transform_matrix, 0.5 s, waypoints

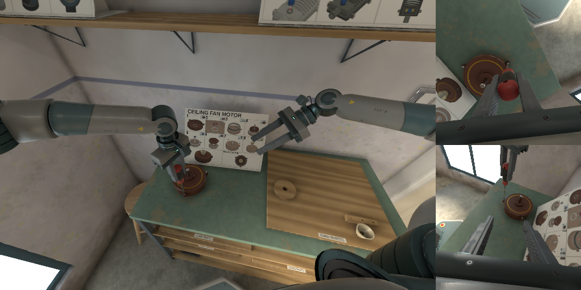R 511 -298 1150, 13 77 -62, 99 -17 0, 60. L 537 9 1050, 0 0 -100, -63 78 0, 33. Base. Camera 134 -27 1585, 68 -21 -70, -29 -96 0
right matrix: 0.106 0.986 0.132 0.511 0.611 -0.169 0.774 -0.298 0.785 -0.001 -0.620 1.150; gripper: 0.060
left matrix: -0.778 -0.629 -0.002 0.537 -0.629 0.778 0.001 0.009 0.001 0.002 -1.000 1.050; gripper: 0.033
base: 0.000 0.000 0.000

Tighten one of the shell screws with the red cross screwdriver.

left matrix: -0.610 -0.793 -0.003 0.537 -0.793 0.610 0.002 0.009 0.001 0.004 -1.000 1.042; gripper: 0.023
